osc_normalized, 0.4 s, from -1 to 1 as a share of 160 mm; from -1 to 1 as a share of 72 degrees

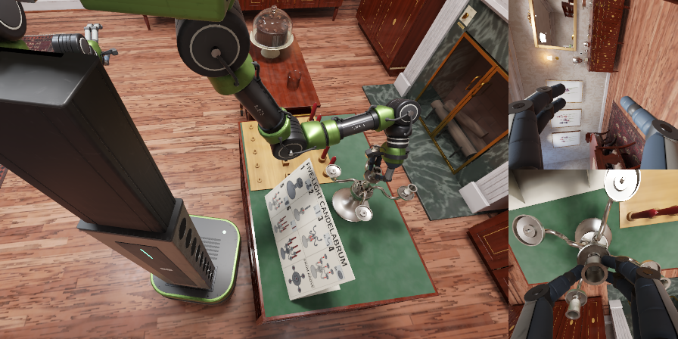R 177 -729 1055, 1 0 -100, 98 22 1, 20, tips 0 -19 144, 12 20 146, -12 16 146. L 501 325 1232, 95 24 -18, -17 -4 -98, 80, tips 0 49 146, 12 -48 147, -12 -48 147. Base. Camera -347 -345 1817, 53 5 -85, 12 -99 2

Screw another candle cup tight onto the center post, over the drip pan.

[0.004, -0.003, 0.002, 0.002, -0.002, 0.294, 0.62, 0.000, -0.079, 0.024, 0.000, 0.075, 0.019, 0.000, 0.056, 0.019, 0.000, 0.000, 0.000, 0.000, 0.000, 0.000, -0.27, 0.000, 0.000, 0.000, 0.000, 0.000, 0.000, 0.000, 0.000, 0.000, 0.000, 0.000, 0.000]
